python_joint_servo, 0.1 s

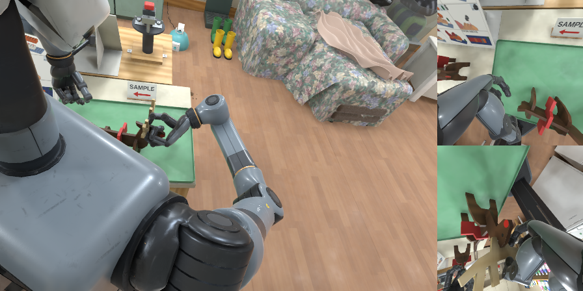R joints 46 20 -57 63 -66 91 -53, 410 124 218, -41 91 0, -63 -29 -72, 6, tips 17 27 108, 25 63 109, 6 37 71, -13 35 65. L joints -1 104 -27 111 -73 62 -85, 370 323 206, -13 -73 -67, -1 -68 73, 26, tips 17 -17 108, 27 -76 109, 6 -43 75, -13 -40 67. Torso joints 757. Base. Camera -33 -210 872, 63 14 -77, 48 -84 24
right.servo_j([0.801, 0.356, -0.990, 1.096, -1.153, 1.596, -0.933])
right.gripper.move(0.006)
right.move_thumb(0.017, 0.027, 0.108)
right.move_index(0.025, 0.063, 0.109)
right.move_middle(0.006, 0.037, 0.071)
right.move_ring(-0.013, 0.035, 0.065)
left.servo_j([-0.011, 1.813, -0.478, 1.935, -1.280, 1.084, -1.491])
left.gripper.move(0.026)
left.move_thumb(0.017, -0.017, 0.108)
left.move_index(0.027, -0.076, 0.109)
left.move_middle(0.006, -0.043, 0.075)
left.move_ring(-0.013, -0.040, 0.067)
torso.move(0.757)
base.move(0.000, 0.000, 0.000)

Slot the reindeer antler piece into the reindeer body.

right.servo_j([0.799, 0.348, -0.996, 1.077, -1.156, 1.594, -0.950])
right.gripper.move(0.000)
right.move_thumb(0.019, 0.043, 0.101)
right.move_index(0.024, 0.046, 0.100)
right.move_middle(0.006, 0.038, 0.070)
left.move_thumb(0.017, -0.018, 0.108)
left.move_index(0.027, -0.075, 0.109)
left.move_middle(0.006, -0.044, 0.075)
left.move_ring(-0.013, -0.039, 0.066)
